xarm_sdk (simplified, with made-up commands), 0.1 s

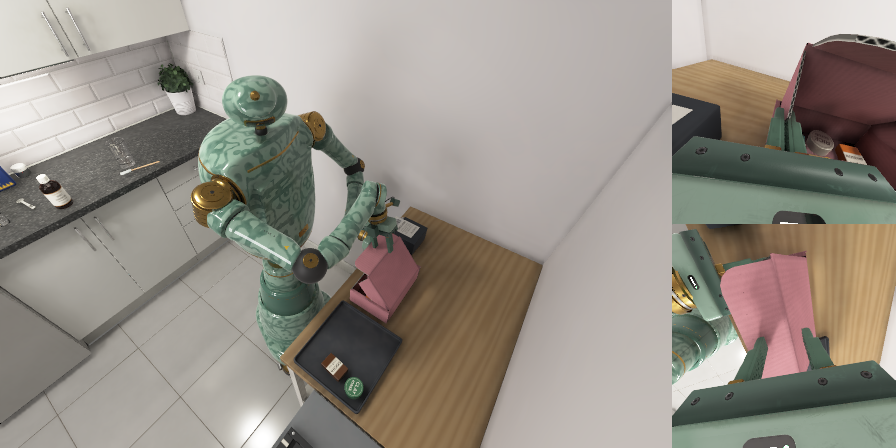R 443 38 214, 27 -3 -96, 95 -14 27, 49. L 470 132 102, 99 -11 -11, -11 -99 4, 2. Base. Camera 633 -616 1003, -34 61 -71, 87 48 -1
right.set_servo_cartesian([443.2, 38.2, 214.4, 164.4, -0.6, 82.0])
right.set_gripper_position(379)
left.set_servo_cartesian([470.5, 132.1, 102.0, 161.4, -83.5, 12.1])
left.set_gripper_position(19)
base.move(0.0, 0.0, 0.0)

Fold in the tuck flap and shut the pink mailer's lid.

right.set_servo_cartesian([443.1, 38.6, 203.5, 164.4, -0.6, 82.0])
right.set_gripper_position(378)
left.set_servo_cartesian([470.8, 132.3, 101.6, 158.5, -83.1, 15.0])
left.set_gripper_position(32)
base.move(0.0, 0.1, 0.0)
